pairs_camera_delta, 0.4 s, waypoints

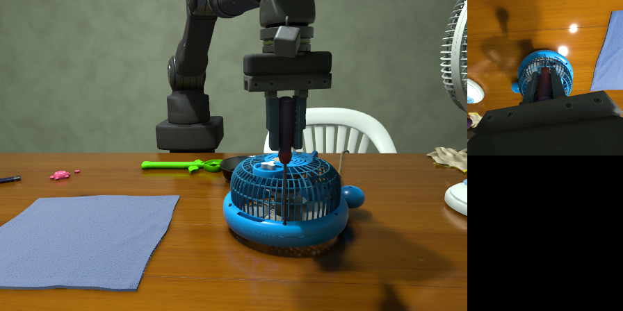R 74 -21 477, 3 96 27, -99 6 -10, 23. Camera 297, -2 -96 -27

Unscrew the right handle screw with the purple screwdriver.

position x=+1 y=-2 z=-1 rotation rx=+0.0 ry=-1.5 rz=+0.1 grip=-10
